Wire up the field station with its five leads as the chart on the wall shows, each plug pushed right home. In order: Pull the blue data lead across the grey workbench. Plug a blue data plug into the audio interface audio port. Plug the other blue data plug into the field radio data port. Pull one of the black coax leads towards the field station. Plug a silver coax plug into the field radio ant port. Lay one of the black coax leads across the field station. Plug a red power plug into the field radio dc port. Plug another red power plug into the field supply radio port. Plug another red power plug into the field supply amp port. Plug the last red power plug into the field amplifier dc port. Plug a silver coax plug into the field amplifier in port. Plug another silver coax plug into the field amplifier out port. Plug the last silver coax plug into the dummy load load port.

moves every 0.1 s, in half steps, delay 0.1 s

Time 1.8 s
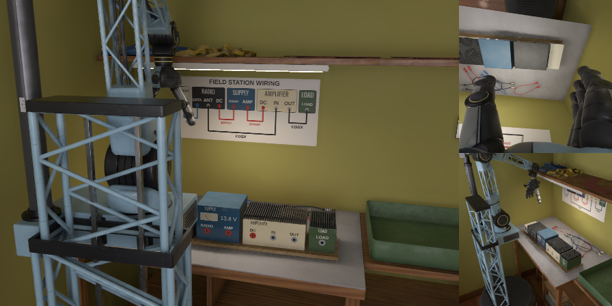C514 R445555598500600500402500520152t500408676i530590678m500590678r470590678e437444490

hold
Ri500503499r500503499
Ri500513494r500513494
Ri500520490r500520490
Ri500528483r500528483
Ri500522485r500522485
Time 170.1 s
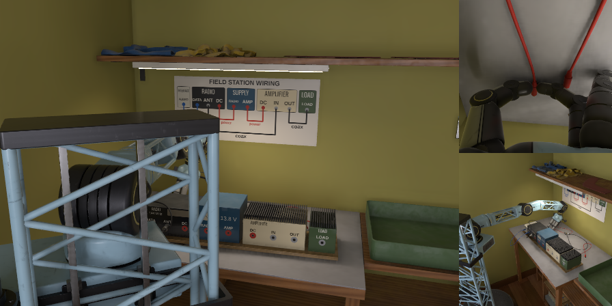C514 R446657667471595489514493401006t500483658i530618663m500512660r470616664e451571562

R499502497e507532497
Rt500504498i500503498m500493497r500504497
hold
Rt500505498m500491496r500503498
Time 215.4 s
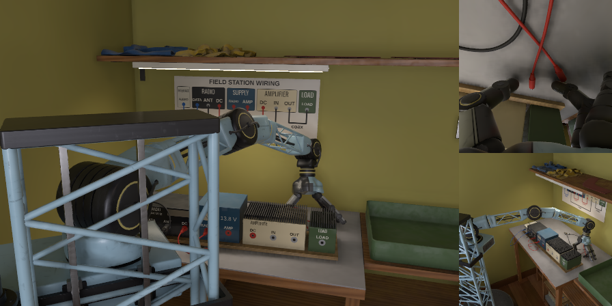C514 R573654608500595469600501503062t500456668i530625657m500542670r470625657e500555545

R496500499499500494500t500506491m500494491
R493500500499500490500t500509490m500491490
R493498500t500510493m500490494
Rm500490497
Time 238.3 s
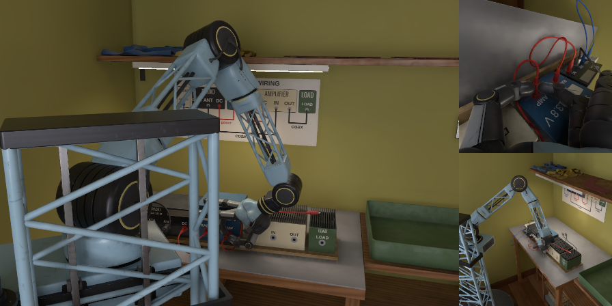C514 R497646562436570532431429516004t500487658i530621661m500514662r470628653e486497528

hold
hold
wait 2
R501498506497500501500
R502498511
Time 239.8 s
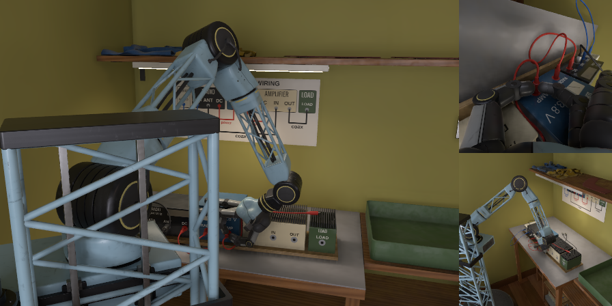C514 R498646564436570530431430518004t500487658i530621661m500514662r470626655e485497529

hold
Rm500483490
hold
hold
R499498502t500496501i500504496m500499498r500502499
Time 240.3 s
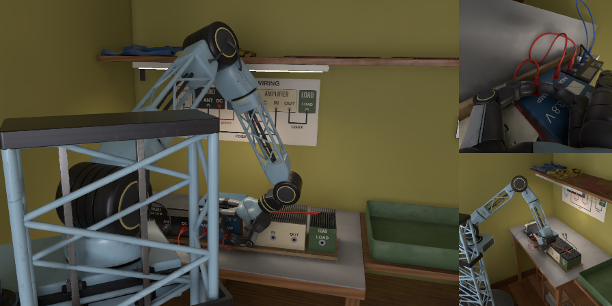C514 R498646564436570530431429518004t500487658i530621661m500515662r470626655e486497529

R499496502t500492500m500502497
Rt500486501i500504496m500507497r500498503
Rt500485500i500505496m500511498
Rt500491500i500503497m500508500
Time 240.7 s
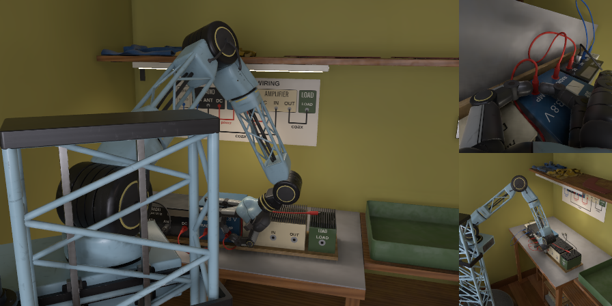C514 R498645564436570530431429518016t500479658i530621660m500518659r470626655e485497529

Rt500494500i500504496m500504501r500499501
Ri500501499
Ri500501499
hold
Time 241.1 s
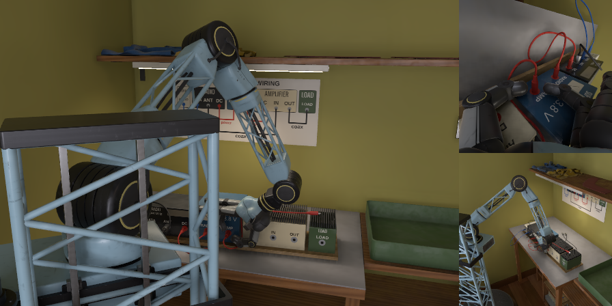C514 R498645564436570530431430518027t500474656i530625657m500524660r470625657e485497529

Rt500497502
hold
Rt500497502
R503500499t500499501m500499500
R510490495t500501500i500499501m500497499
R525476488t500501501i500501500m500499501
R547454476499506497500t500502500i500499501m500497499
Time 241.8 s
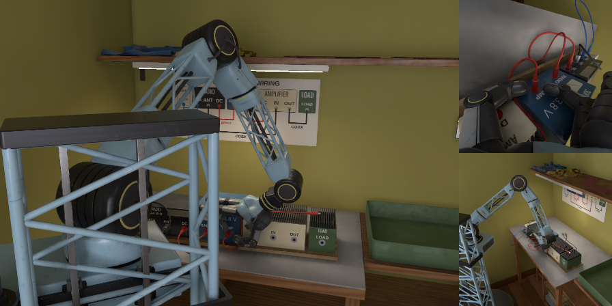C514 R499643563436571530431430518026t500474657i530624657m500523659r470625657e485496528

R567438467499514494500t500505498i500494505m500493497r500496503
R577436462498528489500t500501500i500499500m500501500r500500499
R581444460495540482500t500499500i500505496m500502501r500501499
R576452461493546481500t500498501i500507494m500504502
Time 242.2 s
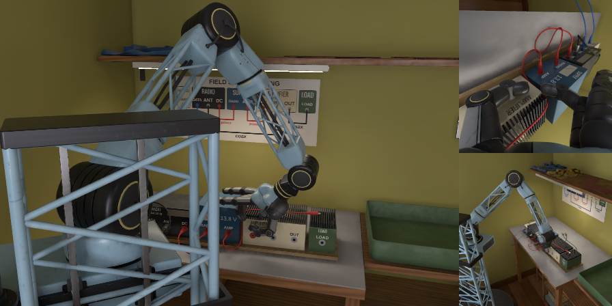C514 R517630555449576541431436533022t500476657i530619662m500521659r470623658e484483517

R573458462492550480500i500503497
R575462463487552480500i500503497
R572460463485552478500i500503497
R572460463484550480500i500503497
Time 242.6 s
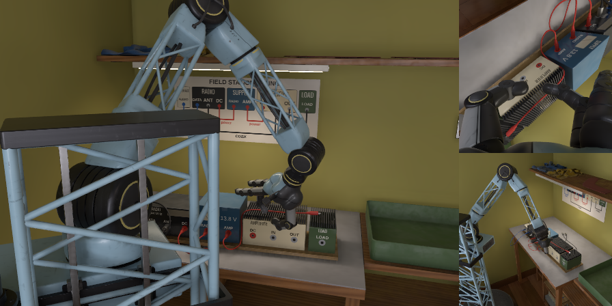C514 R531622548474584548439448560024t500475658i530620661m500523660r470625657e479475510

R573462464483550482500i500503497
R575462466482552484500i500503497
R572464471479552484500i500503497
R563470491477548487500
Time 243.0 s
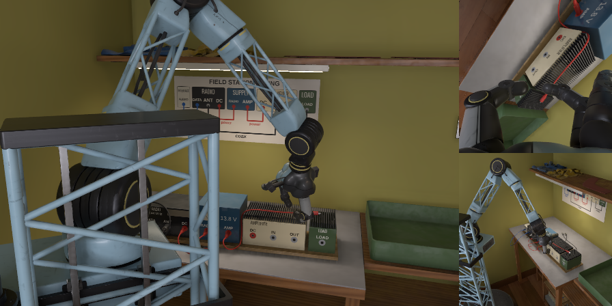C514 R548614540502591541462463585025t500475658i530620662m500523660r470625657e469467505

R556478513478546490500i500503497
R545488537479544491500i500503497
R533498560481538492500i500506494
R523506575483534493500e443576594
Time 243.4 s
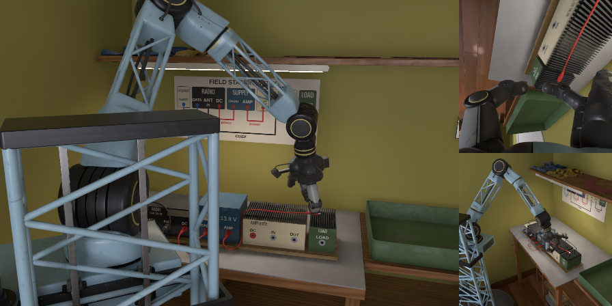C514 R561609545520596521495480598025t500475658i530618663m500523660r470625657e454475520

R519518584484530495500e464576581
R519528591485528497500e487572568
R517540583489522498500e502570559
R514550569494514498500e507568552
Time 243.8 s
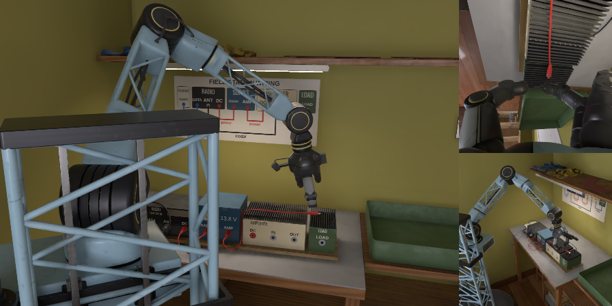C514 R565614561524597507514490599025t500475658i530619662m500523660r470625657e450487532

R508546546498508499500e505556539
R505532525e500538526
R502516511
hold
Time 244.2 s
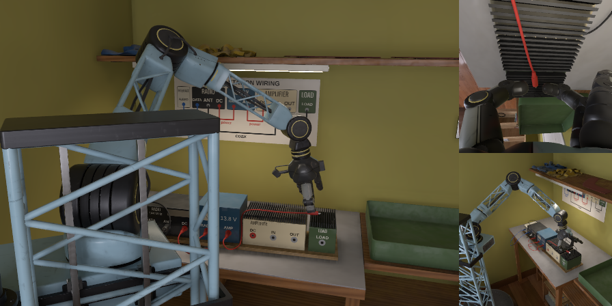C514 R567622570525597503519492598025t500475658i530619662m500523660r470625657e451501542

R500502500500498500500
hold
hold
R501502498497496498500
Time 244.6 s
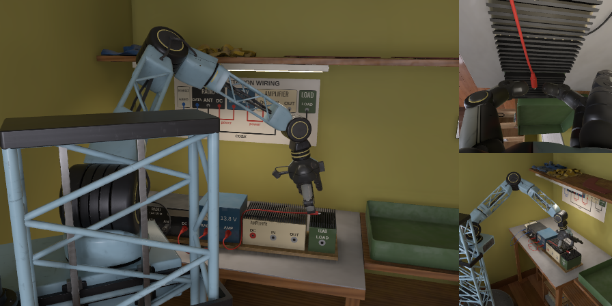C514 R567623570525597503518492598025t500475658i530619662m500523660r470625657e451501542

R501506498494490494500
R500510500493484493500
R500512500493484493500
R500512500493484493500
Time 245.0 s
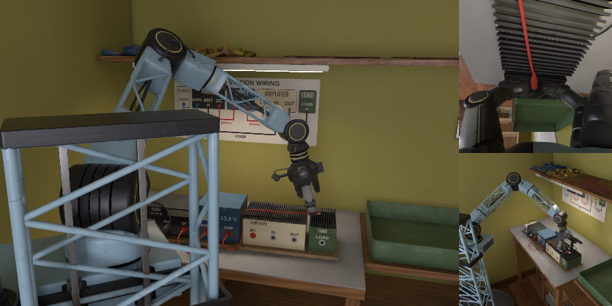C514 R567624569528596501510496599025t500475658i530619662m500523660r470625657e450502543

R500510500494488494500
R500510500
R500512500
R500512500
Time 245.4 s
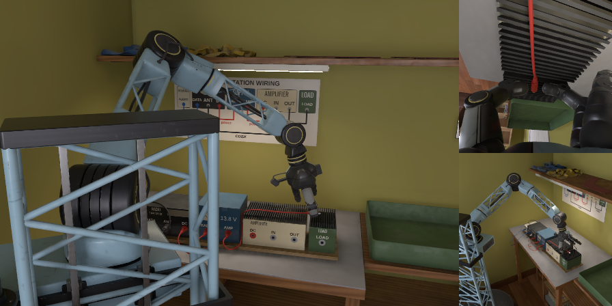C514 R568627569531595500503499600025t500475658i530619662m500523660r470625657e449503544

R500510500
R500506500
hold
R500500500
Rt500499501
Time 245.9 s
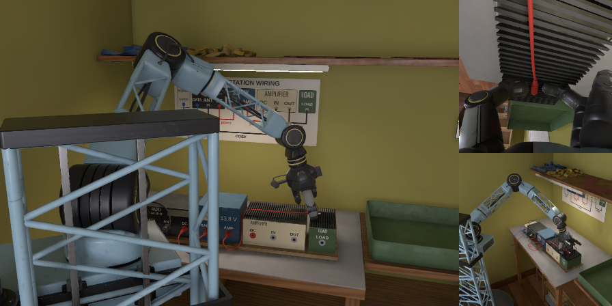C514 R568628569531595500503499600024t500475657i530619662m500523660r470625657e449504544

Rt500499501
Rt500499502
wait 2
Rt500503501m500497500
Rt500504500m500495500
R499502502t500504500
Rt500504500m500495500
Rm500495500
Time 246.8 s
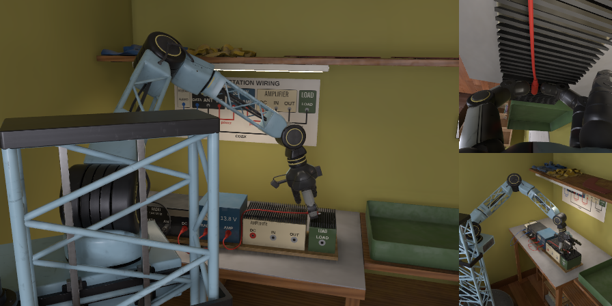C514 R568628569531595500503499600017t500478657i530619662m500519660r470625657e449504544

R500500500t500503500m500495500
Rt500503500m500495500
Rt500504500m500495500
Rt500499500m500499500
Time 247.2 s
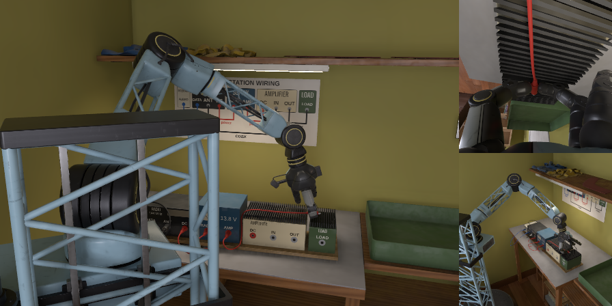C514 R568628569531595500503499600009t500481658i530619662m500514660r470625657e449504544

Rt500506496i500504497m500489493r500497503
Rt500513492i500501499m500479485r500493506
Rt500514491i500495504m500477484r500493506
Rt500512494i500492506m500482490r500492506
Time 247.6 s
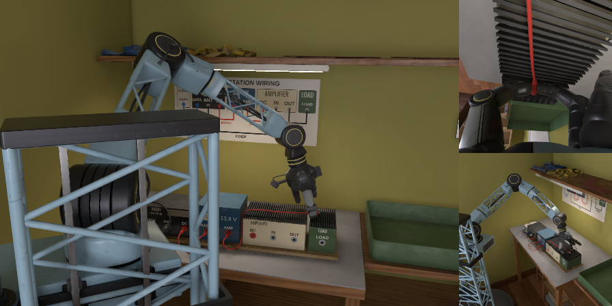C514 R568628570531595500503499600005t500482657i530620661m500511659r470622659e449504544

Rt500509496i500492506m500486493r500492506
Ri500492506r500492506
Ri500492505r500492505
Ri500493504m500486492r500492505
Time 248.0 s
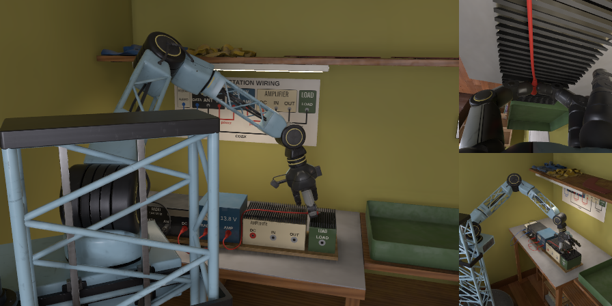C514 R568628569531595500503499600005t500483658i530611668m500511660r470611668e449504544

Ri500497502r500493504
Ri500495503r500492504
hold
Ri500498501r500494503
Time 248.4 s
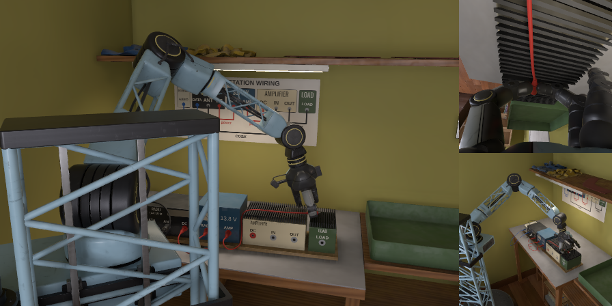C514 R568628569531595500503499600005t500483658i530605672m500511660r470603672e449504544

Ri500499500r500494503
hold
Ri500498501
Ri500496502
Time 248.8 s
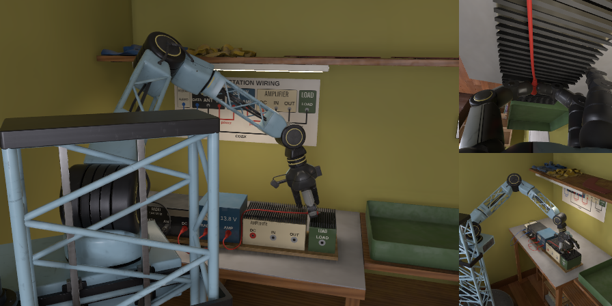C514 R568628569531595500503499600005t500483658i530601673m500511660r470595676e449504544

hold
hold
Rt500504497i500500499m500493496
Rt500499500i500502499m500499500
Rm500501500
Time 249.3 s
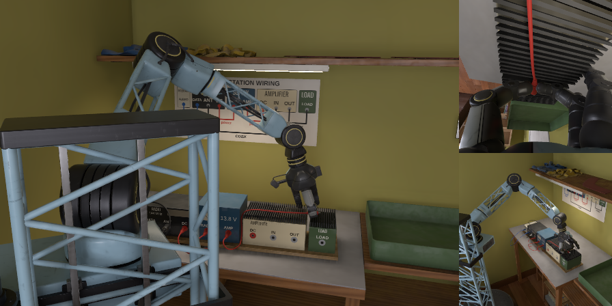C514 R568628569531595500503499600005t500483658i530598675m500511660r470595676e449504544

Rt500499500
Rt500499500m500501500
Rt500498500m500501500
Rt500495500m500505500
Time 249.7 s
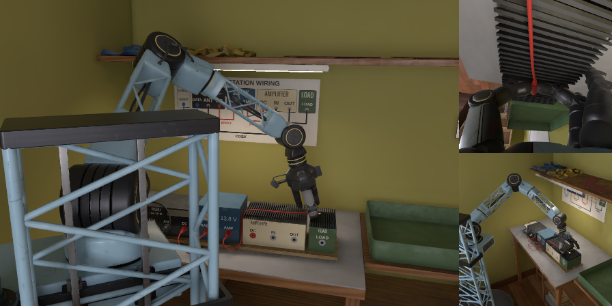C514 R568628570531595500503499600008t500481658i530600674m500513660r470595676e449504544

Rt500495500
hold
Rt500497500m500501500
hold
Rm500499500
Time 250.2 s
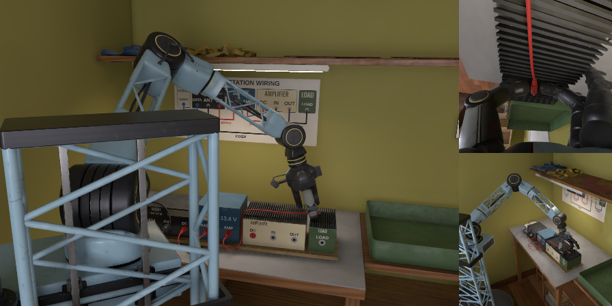C514 R568628570531595500503499600018t500476657i530600674m500517660r470595676e449504544

Rt500500501
R497496501t500501501
R496494499
Rt500502500i500508495m500502500r500510495
Rt500502500i500516490r500517491
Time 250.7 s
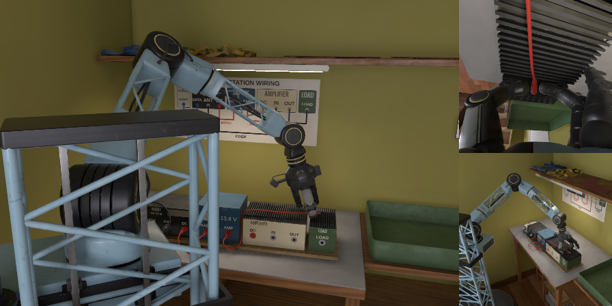C514 R567627569531595500503499600017t500477658i530600674m500517660r470595676e448504544

Rt500502500i500516489r500519489
Ri500515489r500516489
Rt500503500i500511491m500496500r500515488
Rt500505500m500495500
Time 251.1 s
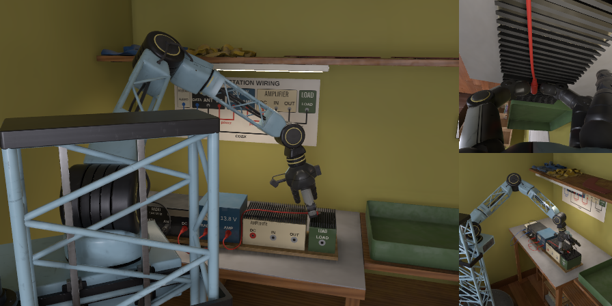C514 R567627569531595500503499600017t500479658i530619662m500518660r470616664e448504544

Rm500495500
Rt500504500m500495500
Rt500504500i500501499m500495500
Rt500499500m500495500
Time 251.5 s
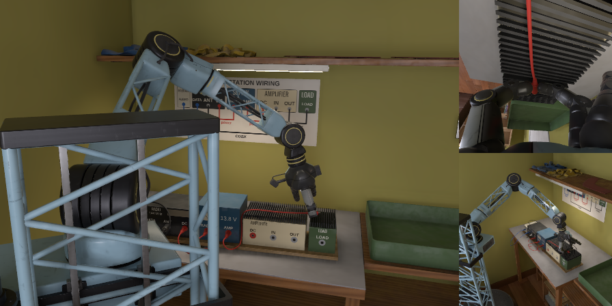C514 R567627569531595500503499600006t500483658i530624657m500512661r470625657e448504544

Rt500502498i500498501m500495497r500498502
Rt500503498i500496503m500494496r500496503
Rt500504498i500496504m500495497r500496504
Rt500505498i500498502m500494497r500497503
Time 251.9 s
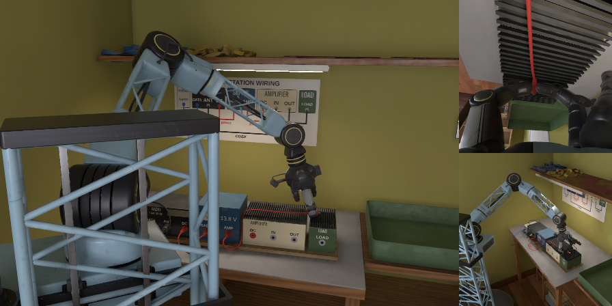C514 R567627569531595500503499600005t500483658i530622659m500511660r470622660e448504544

Ri500496503m500493497r500496503
Rt500506497i500495504m500492496r500498502
Ri500495504
Rt500506497i500495504m500491495r500501499
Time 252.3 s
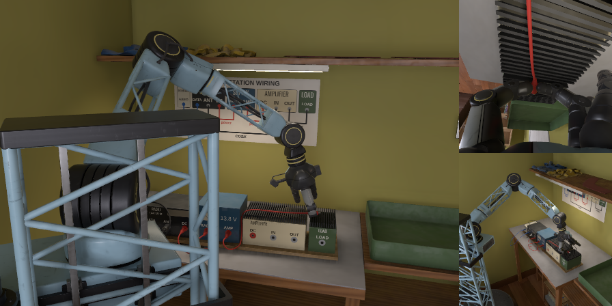C514 R567627569531595500503499600005t500483658i530617663m500512660r470616664e448504544

Ri500492505m500490494r500499501
Rt500507496i500493505m500489494r500497502
Rt500508496i500492505r500498501
Ri500493504m500488493r500498501
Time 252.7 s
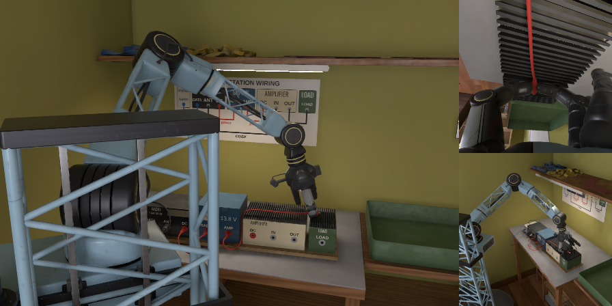C514 R567627569531595500503499600005t500483658i530609668m500512660r470614666e448504544

Ri500494503m500487492r500495503
Rt500509495i500495503m500486492r500492505
Ri500495503r500492505
Rt500510495i500495503m500485491r500492505
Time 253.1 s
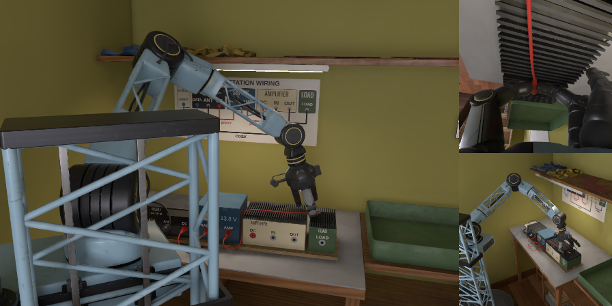C514 R567627569531595500503499600005t500483658i530602673m500512660r470608670e448504544

Ri500495502r500493504
hold
Rt500511493i500497501m500483489r500496502
Rr500497501
Rt500510494i500498501m500484490r500497501
